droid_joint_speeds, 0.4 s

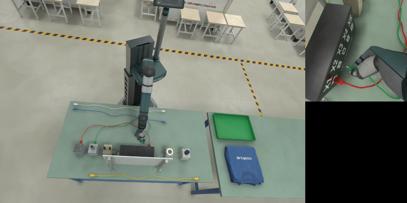R joints 31 45 100 9 113, 606 -296 880, 76 19 -63, -41 -61 -68, 3, tips 16 34 124, 16 59 125, 7 46 62. Torso joints 660. Base. Camera 919 -593 2248, -39 35 -85, 48 87 14

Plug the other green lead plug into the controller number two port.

[0.00, 0.03, -0.04, -0.01, -0.05, 1.00, 0.000, 0.000, 0.000, 0.000, 0.000, 0.000, 0.000, 0.000, 0.000, 0.000, 0.000, 0.000, 0.000]
